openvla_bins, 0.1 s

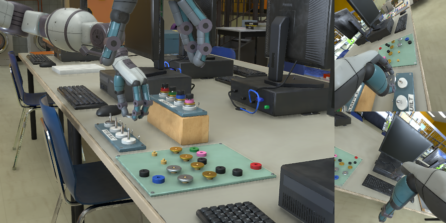R -23 -91 749, -1 97 23, 98 -4 19, 119, tips 21 -14 152, 30 130 154, 6 130 155. L -108 2 1425, 1 97 24, -77 -15 62, 31, tips 21 -31 153, 34 -82 155, 9 -82 155. Base. Camera 428, 1 -97 -23

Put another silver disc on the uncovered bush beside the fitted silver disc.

128 128 128 128 128 128 255 128 128 128 128 128 128 128 128 128 119 124 145 128 128 128 34 128 128 128 128 128 128 128 128 128 128 128 128
